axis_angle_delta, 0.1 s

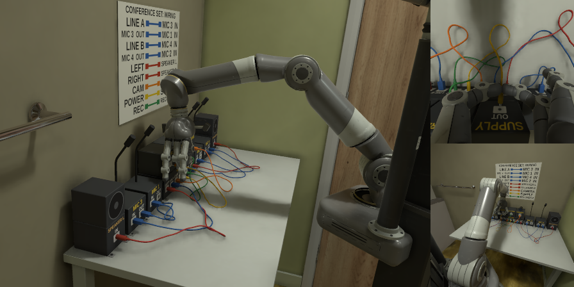R 524 421 118, -14 -7 -99, -58 81 3, 0, tips 0 -13 159, 30 91 177, 0 8 161, -30 91 177. Camera -430 1059 574, 74 -60 -30, -61 -79 7

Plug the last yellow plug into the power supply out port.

position: 0.0 0.0 0.0; thumb: 0.0 0.8 -0.5; index: 0.0 0.3 -0.1; middle: 0.0 -1.3 -0.8; ring: 0.0 0.3 0.0
